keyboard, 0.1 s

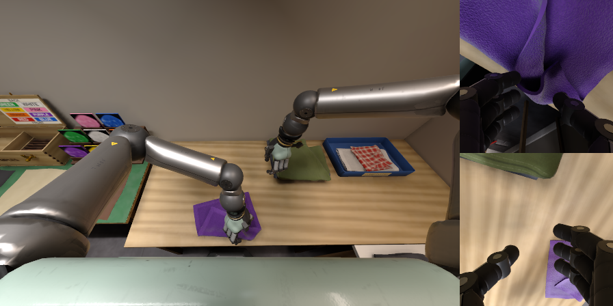R 177 560 372, -13 99 0, 33 4 -94, 38, tips 0 -29 145, 23 27 147, 0 27 147, -23 28 146. L 44 670 129, 16 97 -19, 81 -2 59, 36, tips 0 28 145, 23 -26 147, 0 -26 147, -23 -26 146. Base. Head 0 52. Camera 1490, 0 79 61, 100 0 0

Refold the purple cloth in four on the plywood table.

R> s2 e1 l1 x4 thumb 0 2 0 L> a2 r11 q1 j1 x1
